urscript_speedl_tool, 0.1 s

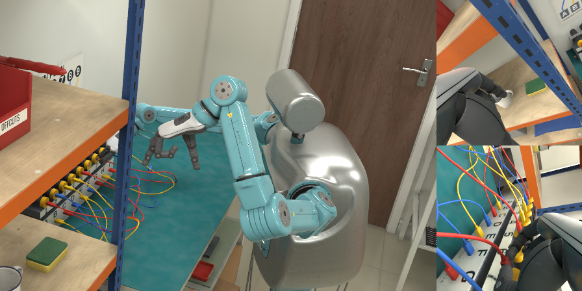R -257 1025 1764, -55 83 6, -30 -13 -95, 2, tips 17 34 106, 20 57 108, 7 45 63. L -14 665 1175, 0 100 0, 100 0 9, 72, tips 15 12 123, 16 -105 124, 6 -44 74. Base. Camera 1938, 7 46 89, 99 -14 0

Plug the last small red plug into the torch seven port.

speedl(in_tool([-0.016, 0.001, 0.016, 0.00, 0.00, 0.00]), a=5) # right
rq_move(255) # right
set_thumb([0.000, 0.000, 0.000]) # right
set_index([0.000, 0.000, 0.000]) # right
set_middle([0.000, 0.000, 0.000]) # right
speedl(in_tool([0.000, 0.000, 0.000, 0.00, 0.00, 0.00]), a=5) # left
rq_move(64) # left
set_thumb([0.000, 0.000, 0.000]) # left
set_index([0.000, 0.000, 0.000]) # left
set_middle([0.000, 0.000, 0.000]) # left
set_base([0.000, 0.000, 0.00])
